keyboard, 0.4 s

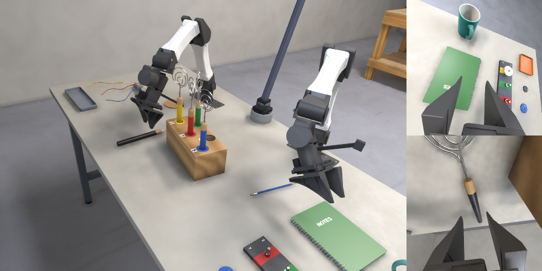R -181 614 1051, -42 87 -27, 58 3 -81, 50. L 368 527 579, 28 76 -59, -79 -16 -59, 50. Camera 676, 3 53 85, 100 -5 0

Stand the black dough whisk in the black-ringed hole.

R> a1 f5 s1 L> s1
